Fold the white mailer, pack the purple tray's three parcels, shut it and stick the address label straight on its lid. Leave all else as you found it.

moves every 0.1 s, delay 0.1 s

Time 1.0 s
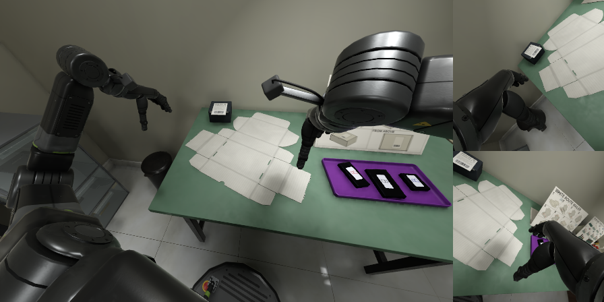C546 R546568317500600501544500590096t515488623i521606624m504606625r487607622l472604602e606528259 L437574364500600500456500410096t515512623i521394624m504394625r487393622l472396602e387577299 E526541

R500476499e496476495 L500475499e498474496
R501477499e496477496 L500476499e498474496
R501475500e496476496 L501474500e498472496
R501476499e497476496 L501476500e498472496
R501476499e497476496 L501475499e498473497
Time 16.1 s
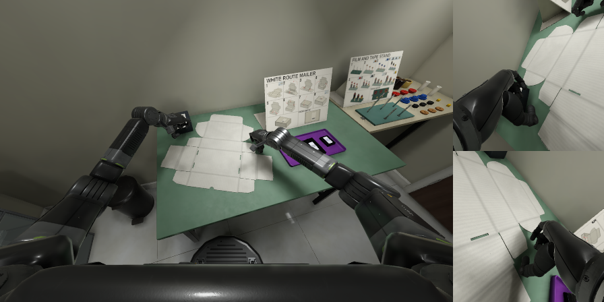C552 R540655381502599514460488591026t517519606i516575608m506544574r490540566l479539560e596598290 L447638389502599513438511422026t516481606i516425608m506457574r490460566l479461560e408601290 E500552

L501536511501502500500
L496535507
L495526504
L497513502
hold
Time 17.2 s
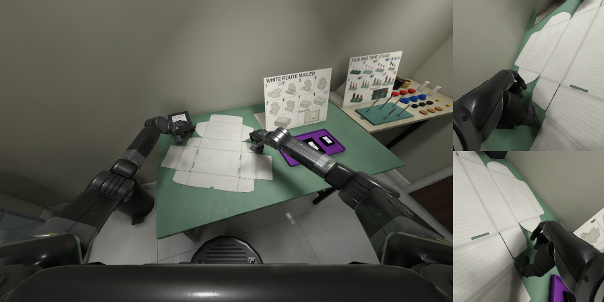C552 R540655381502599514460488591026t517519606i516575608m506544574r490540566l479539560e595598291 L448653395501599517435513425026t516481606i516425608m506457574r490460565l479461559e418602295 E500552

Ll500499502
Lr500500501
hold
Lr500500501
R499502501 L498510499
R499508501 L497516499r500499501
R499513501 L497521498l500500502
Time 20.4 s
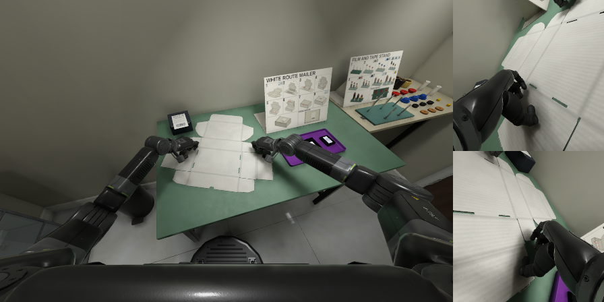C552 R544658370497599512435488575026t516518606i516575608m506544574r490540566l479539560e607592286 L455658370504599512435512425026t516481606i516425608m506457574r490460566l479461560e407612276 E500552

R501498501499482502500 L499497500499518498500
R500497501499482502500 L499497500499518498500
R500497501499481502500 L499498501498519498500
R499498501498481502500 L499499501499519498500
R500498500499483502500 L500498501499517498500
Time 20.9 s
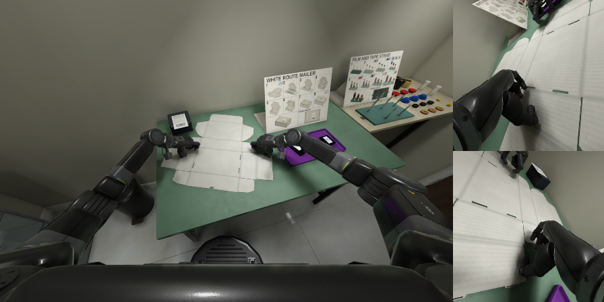C552 R545657371491599509417487555026t516518606i516575608m506544574r490540566l479539560e603591290 L455657370509599509417512446026t516481606i516425608m506457574r490460566l479461560e407607283 E500552

R500498500499489502500 L500498500499511498500
hold
R500499499500499500500
hold
hold
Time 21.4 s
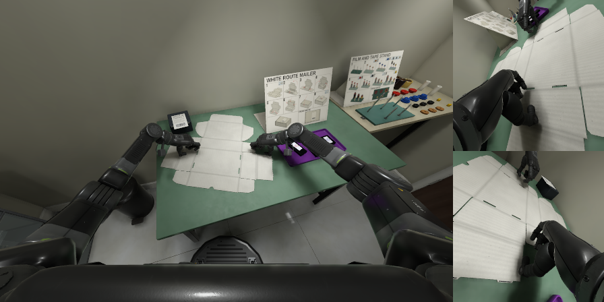C552 R545657371487599505408486538026t516518606i516575608m506544574r490540566l479539560e599592292 L455657371514599505408514463026t516481606i516425608m506457574r490460566l479461560e410605287 E500552

hold
R500499499
R500499497
L500498499
hold
R501499499
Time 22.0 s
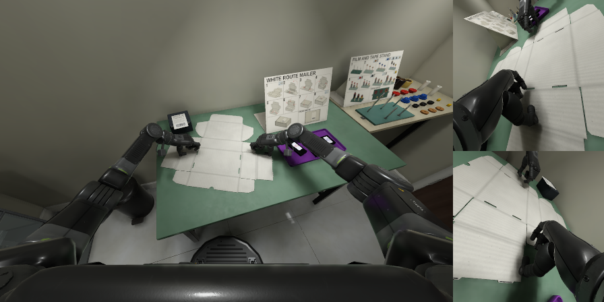C552 R544657371487599505408486537026t516518606i516575608m506544574r490540566l479539560e599592292 L455657371513599505408514463026t516481606i516425608m506457574r490460566l479461560e410605287 E500552

hold
hold
R491498506502503500500 L497498512507501501500
R482498513503506500500 L494498524513501501500
R477501516504508500500e486499510 L492497532516501500500
R480504515504507499500e486500509 L491498533516501500500
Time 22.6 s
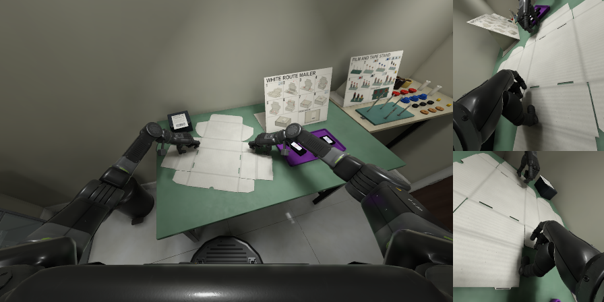C552 R541657373487599507410485541026t516518606i516575608m506544574r490540566l479539560e597593293 L454656376513598513408517465026t516481606i516425608m506457574r490460566l479461560e412604289 E500552

R488507509 L492499532516501500500
R496509502501502500500 L494502527515501501500
R500506499 L496507516510501501500
L499509506
R500500499t501500500 L499507500
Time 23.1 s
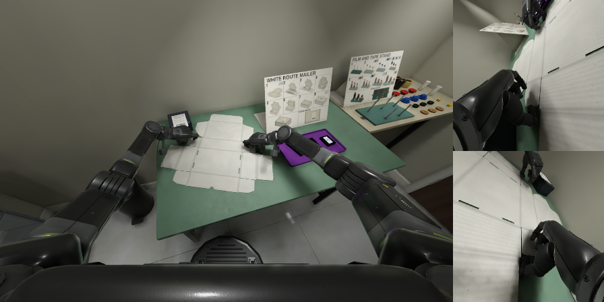C552 R536660377488599511413484546026t516518606i516575608m506544574r490540566l479539560e593594295 L451657391513592536407524472026t516481606i516425608m506457574r490460566l479461560e419602295 E500552

hold
hold
Rt501500501
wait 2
R498499495t500500501 L502499494500499500500
R497499492500499500500t499500500 L505498488
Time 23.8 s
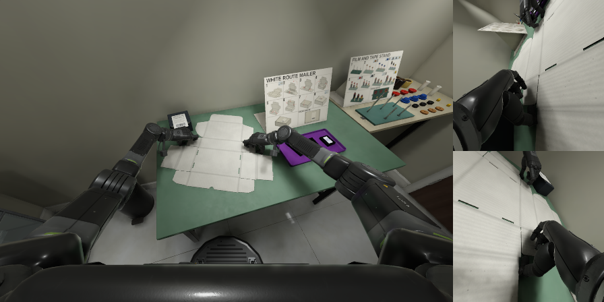C552 R536660378488599512413484546026t517519606i516575608m506544574r490540566l479539560e593594295 L450659391513592536407524472026t516481606i516425608m506457574r490460566l479461560e420602296 E500552

R500499488500497500500 L507499480500497500500
R504499486500496500500 L508498475500496500500
R507498486500495501500 L509499471500495499500
R508499486500495501500 L510499471500495499500e481512471
R507499487500495500500t501500500 L509499471500495500500
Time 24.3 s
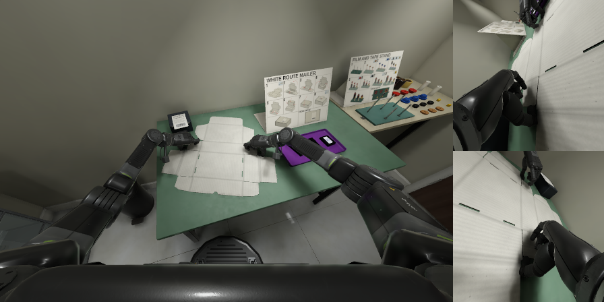C552 R537660372488599511411484542026t516518607i516575608m506544574r490540566l479539560e597594292 L453659382511592537408524467026t515482607i516425608m506457574r490460566l479461560e413609284 E500552

R507499487500495500500 L509499472500496500500
R507499487500495500500 L509499473500496499500t502499500
R507499489500496500500 L508499477499496499500
R510498502497500500500 L503499488494499499500
R512497514495503501500 L499499500489503499500
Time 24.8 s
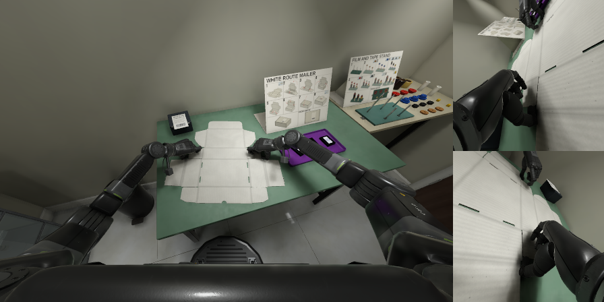C552 R541660367487599510407485534027t516518607i516575608m506544574r490540566l479539560e601594289 L457659369508592537411524460027t516482607i516425608m506457574r490460566l479461560e405613271 E500552

R509497515496503501500 L495499508485505499500t501499499
R504499506498501500500 L494499509484505499500t500500499
L494498508484505499500t499500500
L495497506486505498500
L498497503491503499500
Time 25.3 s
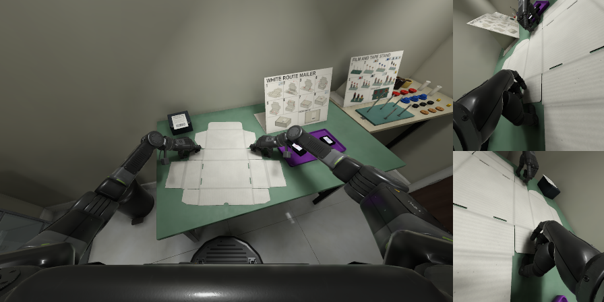C552 R545660370487599505408486537026t516518607i516575608m506544574r490540566l479539560e598594292 L455660370512598514409516462025t517481606i516425608m506457574r490460566l479461560e409608282 E500552

hold
hold
L499499499500500500500
hold
hold
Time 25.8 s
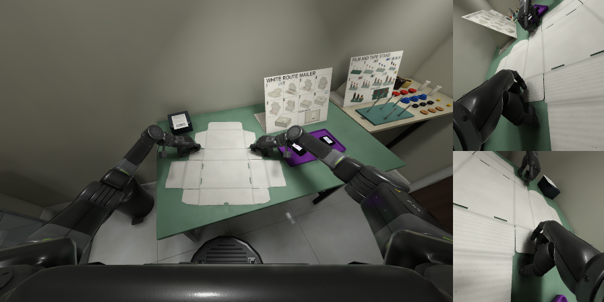C552 R545660370487599505408486537026t516518607i516575608m506544574r490540566l479539560e598594292 L455659371513599505408514463026t516481607i516425608m506457574r490460566l479461560e411605287 E500552

R499501499500499500500 L503501497
R498503498 L506503494500499500500
R495502498 L508503494
R493500499 L507500497
R492499499 L508498500
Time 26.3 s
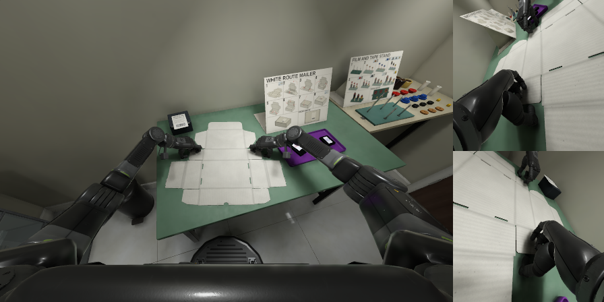C552 R544661370487599505408486537026t516518606i516575608m506544574r490540566l479539560e597594292 L457661369513599505408514462026t516481607i516425608m506457574r490460566l479461560e411606286 E500552

R492498499 L507497500
R494496499 L506495500
R495493499 L505493499
R495490499t501502499 L504490499
R494488499t501503498e504493503 L505488499t502497498
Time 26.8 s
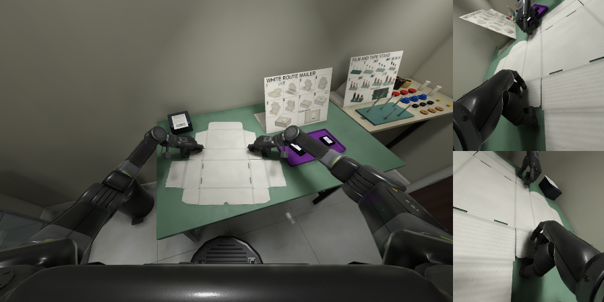C552 R542660370487599505408486537028t515516608i516575608m506544574r490540566l479539560e597594292 L459660370512599505408513462028t515483608i516425608m506457574r490460566l479461560e412606287 E500552

R493485498 L507484499
R491481499t502504498 L509482499
R487479499t503504498 L512480499t503496498
R485480499 L515481499
R482482498t503504498 L517482499t503497498
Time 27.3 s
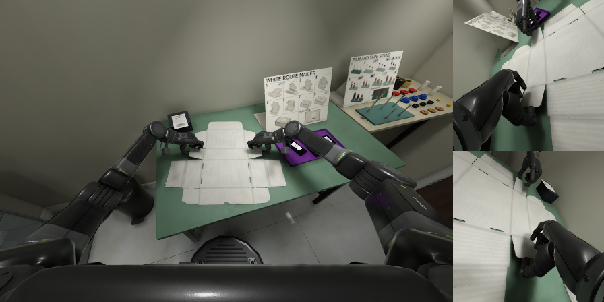C552 R540652371487599505408486537027t515517607i516575608m506544574r490540566l479539560e600590294 L460652370512599505408514462027t515483607i516425608m506457574r490460566l479461560e410605287 E500552

R479484498 L520485499
R477489498 L522489499
R475493498t503501500 L523492498
R475498498t501500501 L523497498
R476502498t501499501 L523501499t501501501
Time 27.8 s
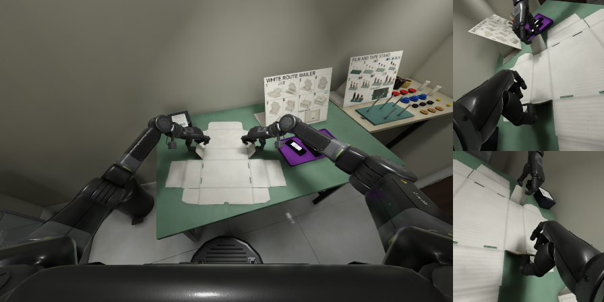C552 R531644371487599505408486537023t518522605i516575608m506544574r490540566l479539560e599587296 L469644370513599505408514462023t517479605i516425608m506457574r490460566l479461560e412604290 E500552

R477508498t500498502 L523506499t501502501
R477513498t499496502 L523512499t500503502
R478519498t499494502 L523519499t499505502
R478517499t499496501e484507504 L521518500
R483518498t499498501e485507503 L516518499t499502501
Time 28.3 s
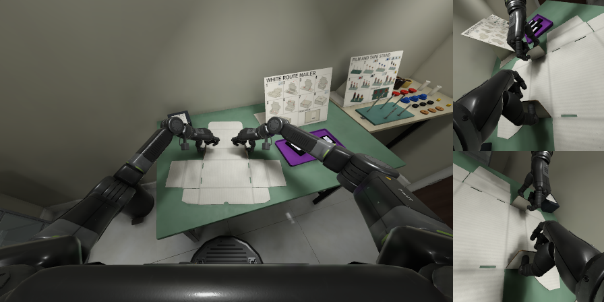C552 R520648370487599505408486537025t517519606i516575608m506544574r490540566l479539560e592589299 L481647370513599504408513462025t517481606i516425608m506457574r490460566l479461560e419606291 E500552

R488520498e486509501 L512520498
R493524498e486512499 L507523498
R496523499 L505523499
R498516499 L502516499
R500505499t499500500 L500505499t500499500
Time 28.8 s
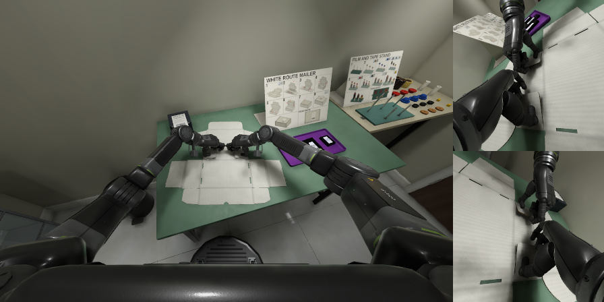C552 R514658370487599505408486537027t516517607i516575608m506544574r490540566l479539560e585594300 L486657370513599505408514462027t516483607i516425608m506457574r490460566l479461560e425608291 E500552

R501496498 L499494499
R503484499 L497482500
R507475501t501500500 L493474500
R511474499 L489474498
R517480498 L483480497
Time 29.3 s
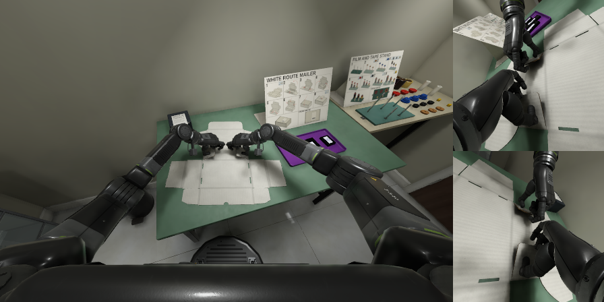C552 R515655370487599505408486537027t515518607i516575608m506544574r490540566l479539560e588592299 L486655370513599505408514462026t516482607i516425608m506457574r490460566l479461560e423607291 E500552

R523485499 L477485498
R529492500 L471493499
R529497500 L470498500
R521501500e509497496 L480500499
L492499499
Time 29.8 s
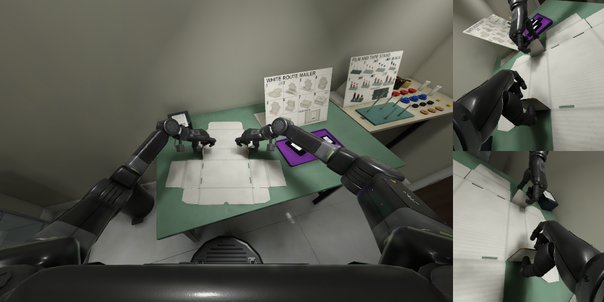C552 R527648370487599505408486537026t516518606i516575608m506543573r490540566l479539560e596589297 L474648370513599505408514462026t516482607i516425608m506457574r490460566l479461560e415606290 E500552

L499499499
hold
hold
hold
R501486498 L499486498
R504475495500499500500 L496475495500501500500
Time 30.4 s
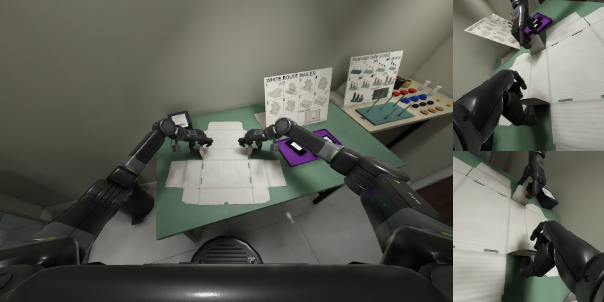C552 R529648370487599505408486537026t516518606i516575608m506544574r490540566l479539560e597589296 L472648369513599505408514462026t516482607i516425608m506457574r490460566l479461560e414606289 E500552

R517477484500496500500 L484477484501504500500e478493492
R530490471500493500500 L471491471500507500500
R538499464500491500500 L463500463500509500500
R539502463500490500500 L462501462500509499500
R539503464499490500500 L463503463499509500500
